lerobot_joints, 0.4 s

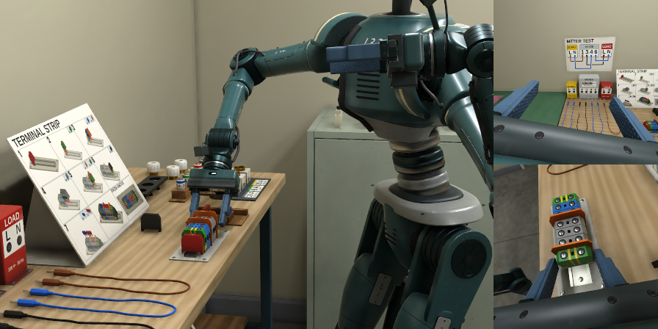R joints 72 60 -109 114 -116 19 2, 424 -135 39, 34 62 -71, 87 -49 0, 57. L joints -1 51 64 116 -78 76 -34, 371 465 457, 91 -41 -7, -41 -87 -26, 110. Torso joints 464. Base. Camera 841 1571 602, -28 -93 -24, -96 29 -2
{"right_j1.pos": 71.8, "right_j2.pos": 59.8, "right_j3.pos": -108.6, "right_j4.pos": 114.0, "right_j5.pos": -115.7, "right_j6.pos": 18.8, "right_j7.pos": 1.7, "right_grip.pos": 52, "left_j1.pos": -1.4, "left_j2.pos": 51.2, "left_j3.pos": 64.2, "left_j4.pos": 116.2, "left_j5.pos": -78.0, "left_j6.pos": 75.7, "left_j7.pos": -34.3, "left_grip.pos": 100, "t1.pos": 463.6, "forward.pos": 0.0, "left.pos": 0.0, "turn_left.pos": 0.0}

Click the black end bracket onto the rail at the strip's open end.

{"right_j1.pos": 75.3, "right_j2.pos": 61.6, "right_j3.pos": -108.7, "right_j4.pos": 116.5, "right_j5.pos": -111.3, "right_j6.pos": 21.4, "right_j7.pos": -0.6, "right_grip.pos": 56, "left_j1.pos": -1.4, "left_j2.pos": 51.1, "left_j3.pos": 64.3, "left_j4.pos": 116.2, "left_j5.pos": -78.0, "left_j6.pos": 75.7, "left_j7.pos": -34.3, "left_grip.pos": 100, "t1.pos": 463.6, "forward.pos": -0.1, "left.pos": -0.1, "turn_left.pos": 0.0}
